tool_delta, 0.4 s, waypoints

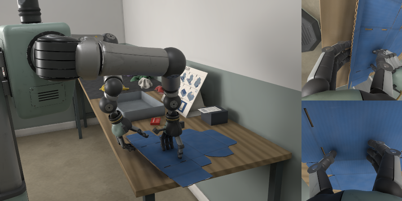R 75 586 1148, 0 100 1, -47 -1 88, 80, tips 0 -50 145, 23 48 146, 0 48 146, -23 48 146. L -111 554 1159, 36 91 19, 81 -41 43, 65, tips 0 78 144, 23 -6 145, 0 -4 148, -23 -7 145. Base. Camera 1425, -1 29 96, 100 5 0

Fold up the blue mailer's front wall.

R503498514502500499498t500502501i500502502m500500500r500499500 L509559515500501500485t500499500i500499503m500506497r500501501 B500500500
